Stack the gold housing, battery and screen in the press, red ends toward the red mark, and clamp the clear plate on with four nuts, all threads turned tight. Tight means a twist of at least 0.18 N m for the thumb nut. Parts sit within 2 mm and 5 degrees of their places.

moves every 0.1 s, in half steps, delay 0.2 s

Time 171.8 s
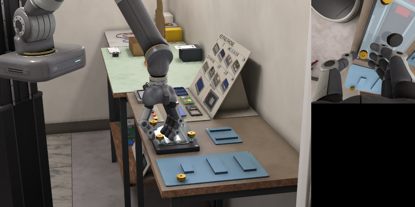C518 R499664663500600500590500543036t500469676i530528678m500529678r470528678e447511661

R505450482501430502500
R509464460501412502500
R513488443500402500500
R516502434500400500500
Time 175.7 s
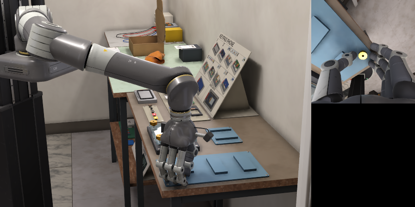C518 R514672601500600500442500419036t500469676i530528678m500529678r470528678e421573615

Rt500505500i500494500m500495500r500494500
hold
Rt500505500i500494500m500495500
Rt500505500i500495500m500495500r500494500
Rt500505500m500495500
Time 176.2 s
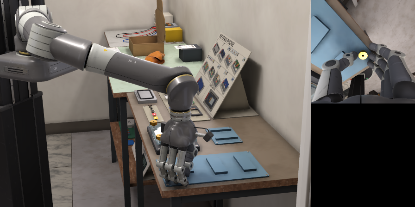C518 R514672601500600500442500419029t500473676i530524678m500525678r470524678e421573615

Rt500503499i500498499m500499499r500498499
Rt500505498i500498499m500498499r500498499
Ri500498499
Rt500505499i500497500m500495499r500498500
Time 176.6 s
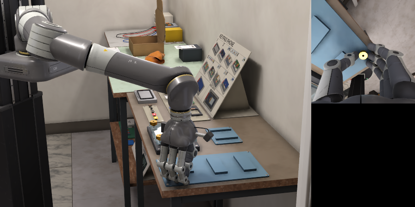C518 R514672602500600500442500419023t500476676i530520678m500523678r470520678e421573615

Rt500504499
R499494498
R499482498500498500500m500494499r500498500
R500458500500482500500t500504499i500499499e496488498
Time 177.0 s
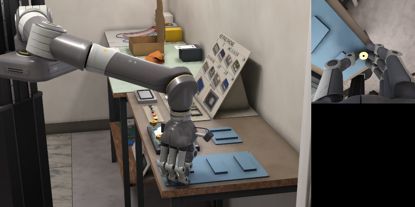C518 R514672601500600500442500419022t500478675i530517678m500523678r470518678e421573615

R501430502500454500500e486480497
R501424516500430500500e491482497
R505436543500412500500e489488498
R507460572500404500500e499502498
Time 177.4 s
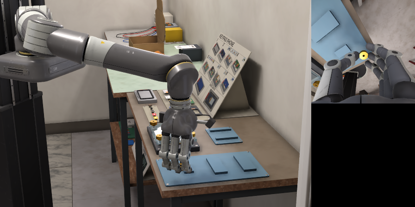C518 R514661602500600500463500407022t500478675i530516677m500523679r470517678e419570614

R509484593499404503500e506512501
R510498601499406503500e517522503
R510502604501406502500e517530503
R510500604502406499500e521528503
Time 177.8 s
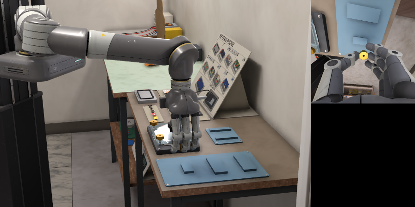C518 R516654619500600499534499406022t500478675i530516677m500523679r470517678e418570614

R510500604500406500500e527526508
R510500604501406502500
R510498604501408502500e539532515
R510500604501408502500e544538519
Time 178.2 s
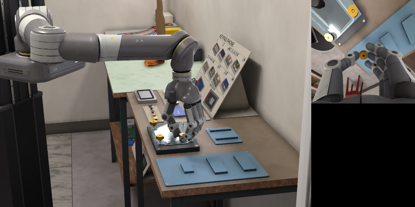C518 R518654642500600499588499452022t500478675i530516677m500523679r470517678e422576615

R510502604501406502500e542536520
R511502603500406500500e548536525
R510500604502408499500e551534529
R510500604503408501500m500493497e554532534
